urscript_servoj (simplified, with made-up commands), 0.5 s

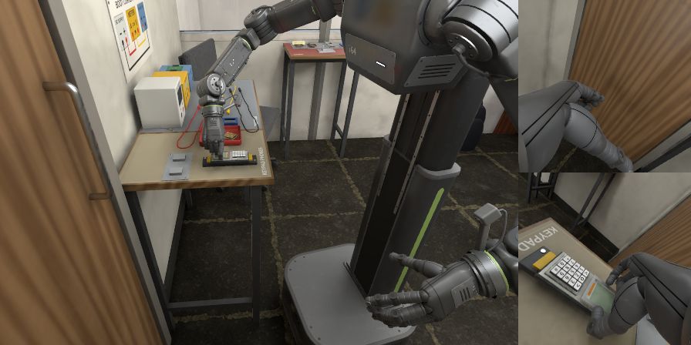R joints 56 54 -89 96 -79 40 127, 436 -173 26, -5 1 -100, 19 98 0, 23, tips 14 15 91, 14 62 92, 5 38 53, -9 35 47, -18 35 43. L joints -48 7 46 121 95 -49 4, 263 374 106, 52 -71 -48, -78 -62 7, 81, tips 13 10 103, 18 -89 104, 3 -90 105, -11 -90 102, -24 -88 86. Torso joints 805. Base. Camera 531 603 517, -21 -79 -58, -97 26 1
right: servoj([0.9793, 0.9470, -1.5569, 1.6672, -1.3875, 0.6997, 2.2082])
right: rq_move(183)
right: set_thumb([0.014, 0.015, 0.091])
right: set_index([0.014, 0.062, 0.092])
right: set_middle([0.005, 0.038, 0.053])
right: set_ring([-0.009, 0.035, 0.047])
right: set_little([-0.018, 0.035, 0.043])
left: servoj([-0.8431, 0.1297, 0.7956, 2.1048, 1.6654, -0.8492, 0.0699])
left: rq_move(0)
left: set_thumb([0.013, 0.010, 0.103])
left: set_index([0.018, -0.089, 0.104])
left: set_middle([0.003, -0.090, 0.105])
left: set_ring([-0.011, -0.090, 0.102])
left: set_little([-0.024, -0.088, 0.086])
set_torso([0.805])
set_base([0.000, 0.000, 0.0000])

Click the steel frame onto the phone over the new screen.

right: servoj([0.9758, 0.9471, -1.5570, 1.6657, -1.3873, 0.6975, 2.2048])
right: rq_move(231)
right: set_thumb([0.014, 0.023, 0.089])
right: set_index([0.015, 0.054, 0.089])
right: set_ring([-0.008, 0.035, 0.047])
left: servoj([-0.8434, 0.1296, 0.7956, 2.1057, 1.6648, -0.8490, 0.0708])
set_base([0.000, 0.000, 0.0001])
